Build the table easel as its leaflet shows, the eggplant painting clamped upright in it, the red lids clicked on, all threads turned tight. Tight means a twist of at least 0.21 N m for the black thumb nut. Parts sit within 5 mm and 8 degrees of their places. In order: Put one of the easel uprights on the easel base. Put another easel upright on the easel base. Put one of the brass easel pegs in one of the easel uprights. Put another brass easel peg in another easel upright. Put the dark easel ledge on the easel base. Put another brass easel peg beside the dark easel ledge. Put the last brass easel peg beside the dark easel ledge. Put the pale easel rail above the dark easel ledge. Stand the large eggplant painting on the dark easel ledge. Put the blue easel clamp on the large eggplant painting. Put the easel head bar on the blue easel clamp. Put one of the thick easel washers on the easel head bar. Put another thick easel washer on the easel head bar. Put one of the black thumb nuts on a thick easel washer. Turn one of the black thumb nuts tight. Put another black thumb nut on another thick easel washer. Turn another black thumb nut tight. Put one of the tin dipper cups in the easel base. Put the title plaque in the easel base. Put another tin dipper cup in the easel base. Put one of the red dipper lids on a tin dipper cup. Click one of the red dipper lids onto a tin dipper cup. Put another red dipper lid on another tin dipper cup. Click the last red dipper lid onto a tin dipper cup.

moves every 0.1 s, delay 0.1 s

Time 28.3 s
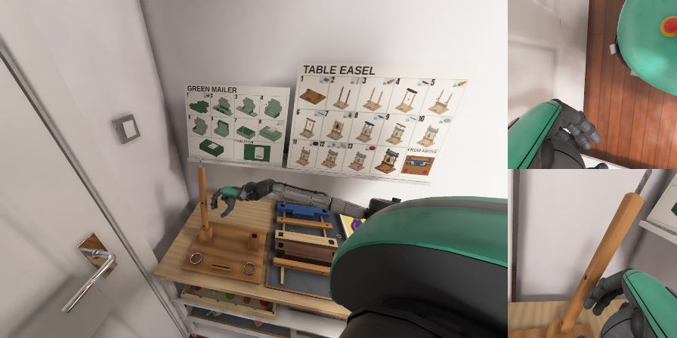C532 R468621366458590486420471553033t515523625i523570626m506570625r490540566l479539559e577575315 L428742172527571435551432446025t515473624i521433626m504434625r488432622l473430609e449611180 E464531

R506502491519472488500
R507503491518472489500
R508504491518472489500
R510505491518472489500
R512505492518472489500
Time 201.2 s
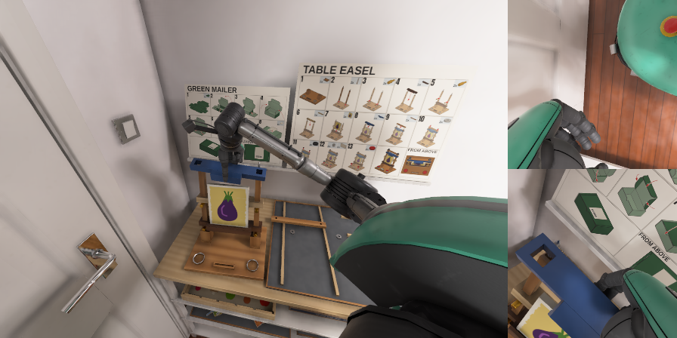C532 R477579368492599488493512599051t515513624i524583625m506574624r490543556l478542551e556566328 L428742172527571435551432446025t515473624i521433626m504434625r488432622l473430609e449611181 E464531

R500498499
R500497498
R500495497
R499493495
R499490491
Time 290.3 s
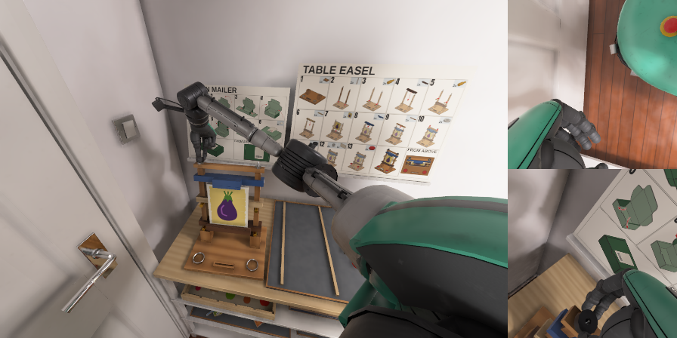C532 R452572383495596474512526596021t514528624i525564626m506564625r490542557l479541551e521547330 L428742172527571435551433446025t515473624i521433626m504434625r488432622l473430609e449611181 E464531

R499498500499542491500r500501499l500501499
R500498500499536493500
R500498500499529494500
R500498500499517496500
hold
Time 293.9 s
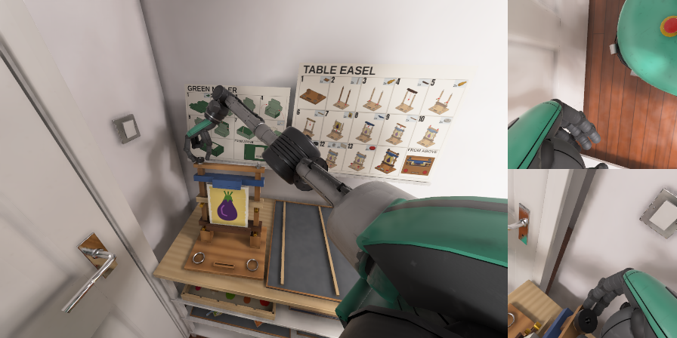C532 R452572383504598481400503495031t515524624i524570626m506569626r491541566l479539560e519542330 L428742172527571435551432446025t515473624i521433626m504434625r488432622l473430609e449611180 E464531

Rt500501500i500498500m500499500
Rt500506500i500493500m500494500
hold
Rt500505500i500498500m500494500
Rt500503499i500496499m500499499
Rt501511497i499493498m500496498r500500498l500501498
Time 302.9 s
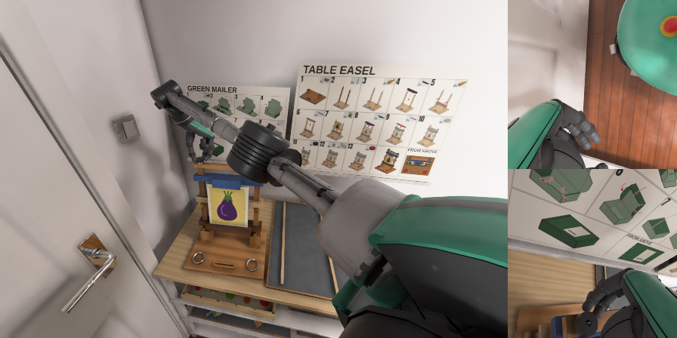C532 R451572383492597476566523572028t513524625i524567626m506566625r490543556l478542551e502535321 L428742172527571435551432446025t515473624i521433626m504434625r488432622l473430609e449611180 E464531

R500500500500501500500t500498500i500503500r500499501l500500501
Rt501501500r500498504l501498503
R500500500500499500500l501497504
R500500500500489502500m501501500r500498506l500499504
R500500500500477505500t501501500i500499500r500500504l500499502
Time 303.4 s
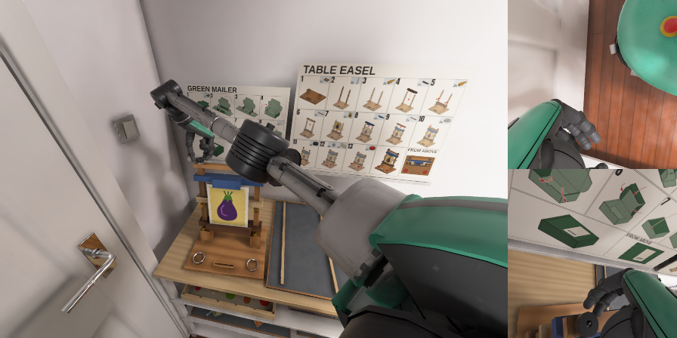C532 R451572383492597476564523573032t514523625i524570626m506569625r490541559l479540554e504537322 L428742172527571435551432446025t515473624i521433626m504434625r488432622l473430609e450611180 E464531

R501501500500471506500r500500504l500500502
R501500501501465507500r500500502e538516517
R500500500501457508500r500500502l501500502
R500501499501451509500r500500502
R499500500500449510500l500500502
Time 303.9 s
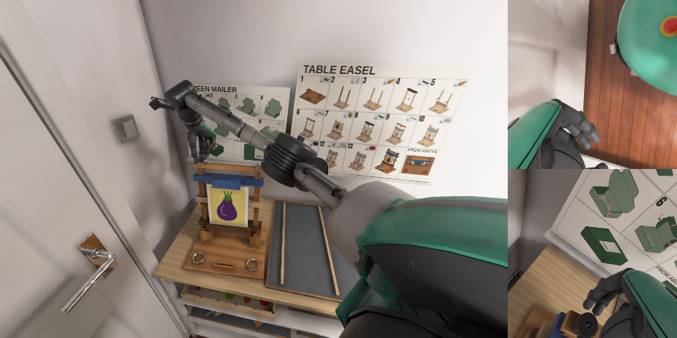C532 R451572383497597474503526596031t515524625i524569626m507570625r490541564l479539558e525547331 L428742172527571435551432446025t515473624i521433626m504434625r488432622l473430609e450611180 E464531

R500500501500449510500l500500502
R500500501501449511500
R499500500501449511500
R499500500501449510500
R499500500501453510500
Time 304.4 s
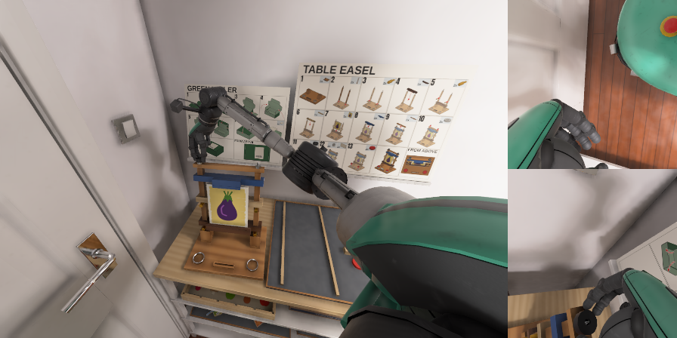C532 R451572383503597476419516556031t515524625i524569626m507570625r490541566l478539560e530550332 L428742172527571435551432446025t515473624i521433626m504434625r488432622l473430609e449611180 E464531

R499499500501459508500
R500500500501463507500
R500499500500474505500
R500500499500488502500
hold
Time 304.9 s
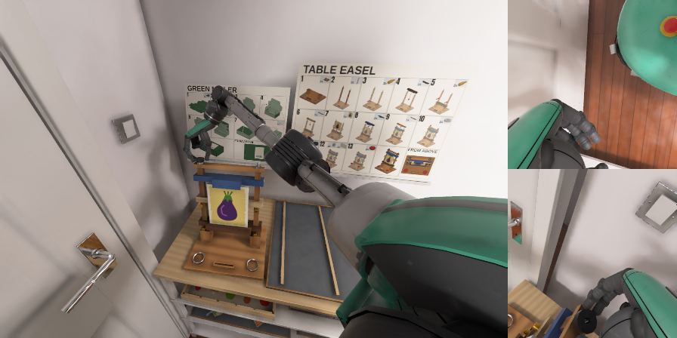C532 R451572383504598480400504496031t515524625i524569626m507570625r490541566l478539560e519541329 L428742172527571435551432446025t515473624i521433626m504434625r488432622l473430609e450611180 E464531

hold
hold
hold
Rt500504500i500495500m500497500
Rt500506500i500493500m500495500
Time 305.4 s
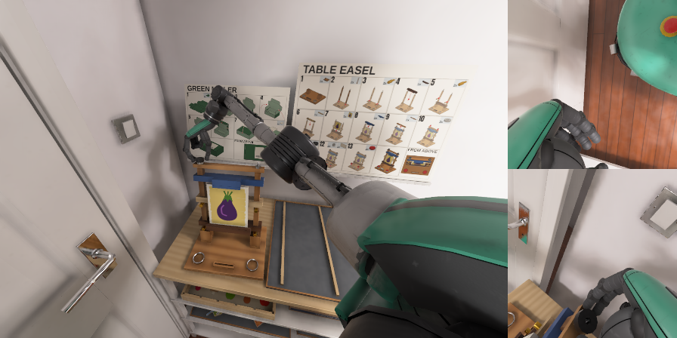C532 R451572383505598481400504495029t515525625i524568626m507569625r490541566l478539560e519541329 L428742172527571435551432446025t515473624i521433626m504434625r488432622l473430609e450611180 E464531

Rt500506500i500493500m500495500
Rt500501499i500498499m500495500
Rm500495500
Rt501508498i499493498m500498499
Rt501517497i498490498m499496498r500500498l501500498
Rt502519496i498490498m499495498r500500497
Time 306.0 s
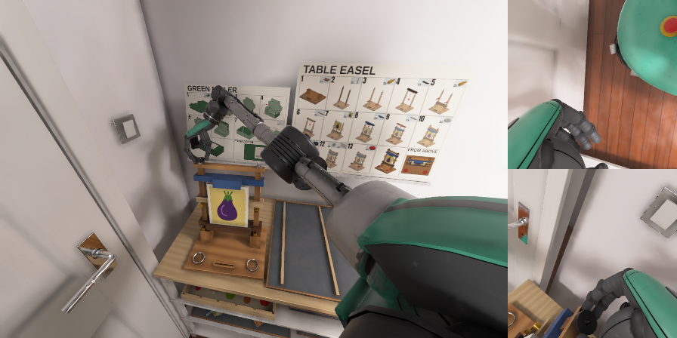C532 R451572383505598481400504496024t515526624i524564626m507564625r490541566l479539560e519541329 L428742172527571435551432446025t515473624i521433626m504434625r488432622l473430609e450611180 E464531

R500499500500503500500m500495498l501500497
R500500501500515498500i499489497r500500497
R500500501500527495500r500500497l500500498e530521506
R501499500500534494500r500500497l500500498
R500499500499541493500r500500497l500500498
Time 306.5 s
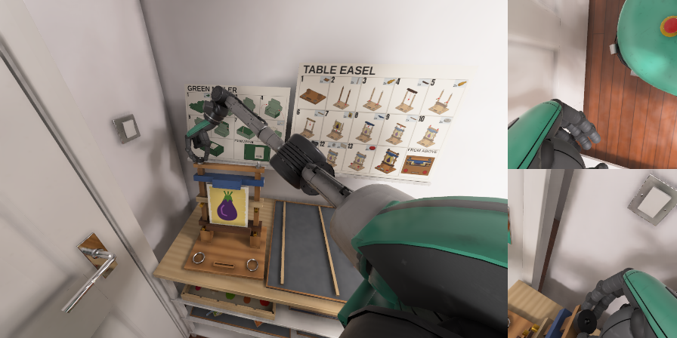C532 R451572383504598479403509523022t514527625i525564626m507564625r490541561l479539556e529549332 L428742172527571435551432446025t515473624i521433626m504434625r488432622l473430609e450611180 E464531

R500499500499548491500t503519495i497489497m499493497l500501498
R500499500499551491500t504521494i497488497m499492497r500501497l500501498
R499499500499551491500t504523493i497487496m499491496l500501498
R499499500498551491500l500501498
R499499500498551490500r499501499
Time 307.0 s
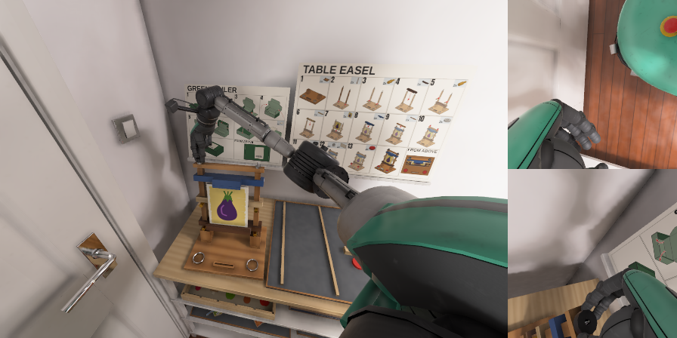C532 R452572383500597475459523588022t513527625i524564626m506563625r490541557l478541552e529549332 L428742172527571435551432446025t515473624i521433626m504434625r488432622l473430609e449611180 E464531

R499498500499552490500l500501499e465482493
R499498500499550490500
R499498500499543491500t506523493m500493497r500501499
R500498500499535493500
R499498500499531494500
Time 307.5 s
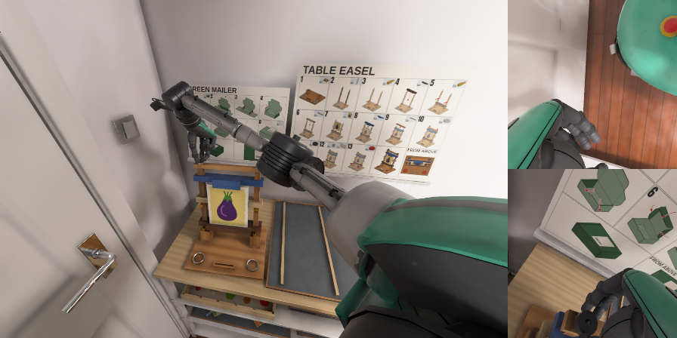C532 R451573383494597475545525586022t513527625i524563626m506563625r490542556l478542551e511541326 L428742172527571435551433446025t515473624i521433626m504434625r488432622l473430609e449611181 E464531

R500498500499522495500
R500498500499510497500
hold
R500498500
hold
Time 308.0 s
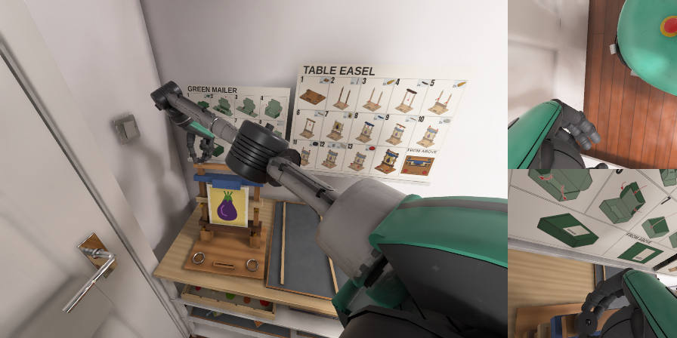C532 R452573383493597476567522571022t513527625i524564626m506564625r490543556l478542551e501535321 L428742172527571435551432446025t515473624i521433626m504434625r488432622l473430609e449611181 E464531

Rt506522493i498488496
Rt503511498i499494499m500496499
Rt500499500i500501500m500501500
hold
Rt500499500i500501500m500502500
Rt501499500i500502500m500502500
Rt501498500i500504500m500503500
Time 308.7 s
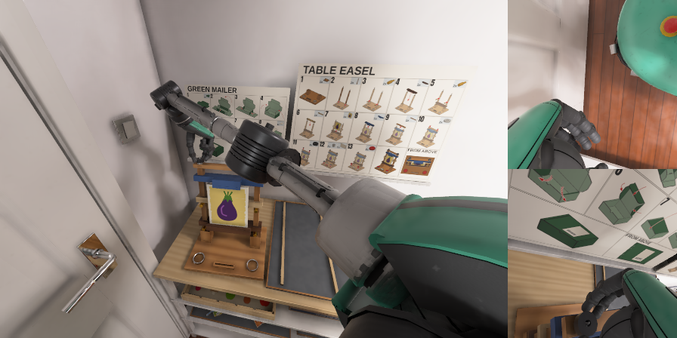C532 R451572383493597476567523571026t512524625i524565626m506566625r490543556l478542551e501535320 L428742172527571435551432446025t515473624i521433626m504434625r488432622l473430609e449611181 E464531

Rt502497499i500506499m500504500r500498503l500500502
Rt502499499i500504499m500503500r500498506l501498505
Rt501501499i500501499r500498506l500499503
Rr500500502l501498505
R499500500500492502500r500500502
